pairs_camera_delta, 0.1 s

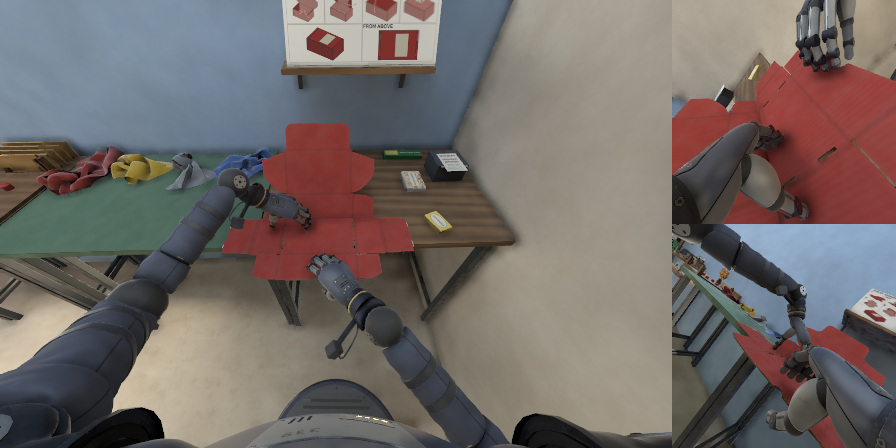R -46 148 600, -39 16 90, -49 -87 -6, 57, tips 15 11 124, 21 82 126, 4 83 125, -12 84 121, -27 86 109. L -146 8 715, 1 51 86, -100 2 0, 94, tips 14 8 124, 21 -102 125, 4 -101 125, -13 -101 122, -28 -101 104. Base. Head 1 49. Camera 1426, 0 -66 -75

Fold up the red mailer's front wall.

R: position x=-1 y=-13 z=+16 rotation rx=-0.3 ry=+0.0 rz=+0.0 grip=-1 thumb thumb_x=+0 thumb_y=+0 thumb_z=+0 index index_x=+0 index_y=-1 index_z=+0 middle middle_x=+0 middle_y=+0 middle_z=+0 ring ring_x=+0 ring_y=-1 ring_z=+0 little little_x=+0 little_y=+0 little_z=+0 | L: position x=-3 y=+13 z=+15 rotation rx=-0.9 ry=-0.5 rz=+0.3 grip=-15 thumb thumb_x=+5 thumb_y=-6 thumb_z=+2 index index_x=+1 index_y=+6 index_z=+2 middle middle_x=+0 middle_y=+1 middle_z=+0 ring ring_x=+1 ring_y=+0 ring_z=+0 little little_x=+0 little_y=+0 little_z=+0 | base forward=+0 left=+0 turn_left=+0.0 | head pan=-0.2 tilt=+0.0
